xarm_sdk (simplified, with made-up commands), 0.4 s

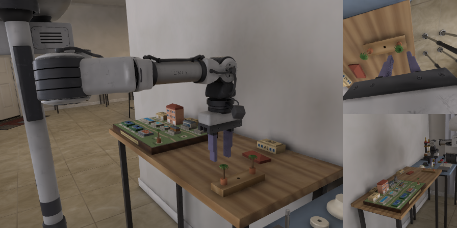R 526 -368 921, 0 1 -100, -100 0 0, 37. Base. Camera 97 -851 1178, 49 84 -21, 86 -51 -5
arm.set_servo_cartesian([526.1, -367.7, 920.9, 180.0, 0.4, -89.9])
arm.set_gripper_position(288)
base.move(0.0, 0.0, 0.0)

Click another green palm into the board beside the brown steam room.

arm.set_servo_cartesian([526.1, -380.7, 918.8, 180.1, 0.0, -90.0])
base.move(-0.1, -0.1, 0.0)
